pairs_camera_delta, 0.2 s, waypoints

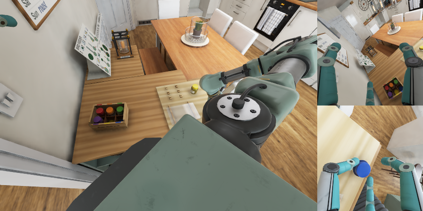R 369 25 707, 57 55 61, 22 61 -76, 60, tips 0 -38 146, 33 19 147, -33 19 147. L -235 -207 178, 10 -63 77, 99 13 -2, 142, tips 0 82 147, 71 -41 147, -71 -41 147. Base. Head -47 54. Camera 682, 0 -59 -81

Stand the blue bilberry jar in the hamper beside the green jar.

R: position x=+0 y=+6 z=+10 rotation rx=+0.1 ry=-0.1 rz=+0.0 grip=-5 thumb thumb_x=+0 thumb_y=+4 thumb_z=+0 index index_x=-4 index_y=-2 index_z=+0 middle middle_x=+4 middle_y=-2 middle_z=+0 | L: position x=+0 y=+0 z=+0 | base forward=+0 left=+0 turn_left=+0.0 | head pan=+0.1 tilt=+0.0
